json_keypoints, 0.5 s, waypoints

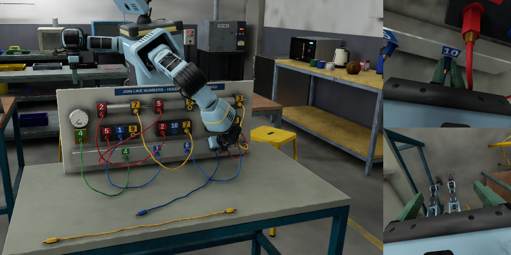R 346 -115 327, 0 0 -100, 0 -100 0, 110. L -217 372 71, 2 -80 -60, -100 -3 1, 14. Base. Camera 394 1833 671, -31 -90 -30, -95 32 1
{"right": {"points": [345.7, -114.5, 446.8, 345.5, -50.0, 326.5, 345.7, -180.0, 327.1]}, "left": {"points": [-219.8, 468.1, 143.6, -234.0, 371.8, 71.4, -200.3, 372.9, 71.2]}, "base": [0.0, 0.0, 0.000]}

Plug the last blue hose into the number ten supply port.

{"right": {"points": [345.6, -119.9, 446.3, 345.5, -54.9, 326.3, 345.6, -184.9, 326.4]}, "left": {"points": [-215.5, 466.0, 148.7, -225.9, 373.5, 72.3, -205.9, 373.6, 72.1]}, "base": [0.0, -0.9, 0.001]}
